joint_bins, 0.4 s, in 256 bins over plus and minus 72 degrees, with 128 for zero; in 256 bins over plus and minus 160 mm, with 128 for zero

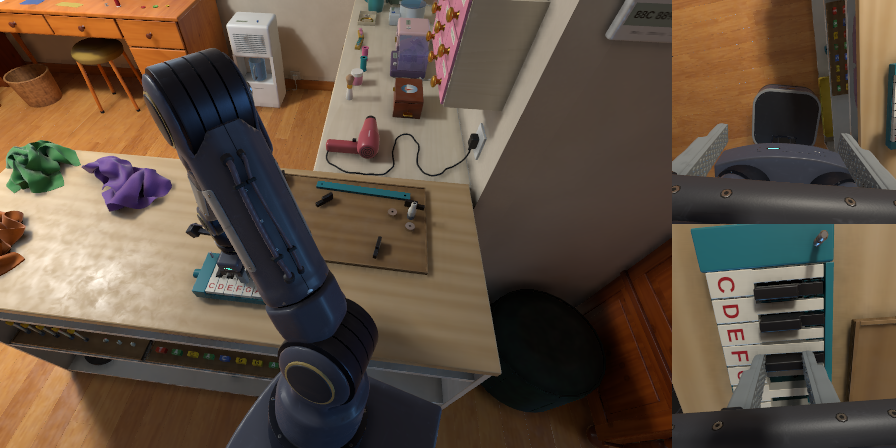R joints 4 34 -31 117 -3 23 -42, 356 -370 827, 0 -1 -100, 26 -97 1, 36. L joints -37 18 3 86 -16 89 42, 375 43 1175, 0 0 -100, 0 -100 0, 110. Torso joints 528. Base. Head -68 52. Camera 0 -71 1535, 23 -57 -79, -93 -37 0

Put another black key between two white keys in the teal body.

128 128 128 128 128 128 128 118 128 128 128 128 128 128 128 255 128 128 128 128 128 128
